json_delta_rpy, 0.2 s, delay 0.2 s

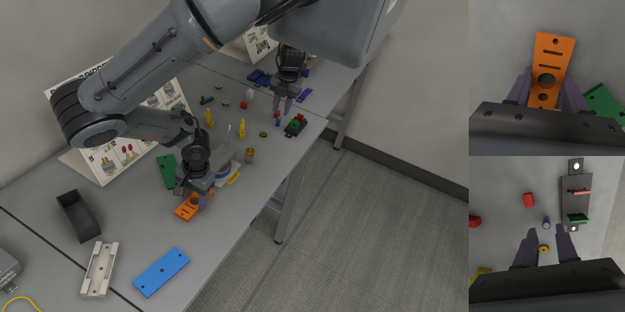R 190 -311 75, 0 0 -100, -100 -9 0, 30. L 213 149 16, 0 0 -100, 100 0 0, 46. Base. Camera -190 706 858, 34 -64 -69, -84 -54 8

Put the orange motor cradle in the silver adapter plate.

{"right": {"position": {"x": 1.0, "y": 1.0, "z": -17.7}}, "left": {"position": {"x": 0.3, "y": -1.0, "z": 29.1}, "grip": 0.40}}
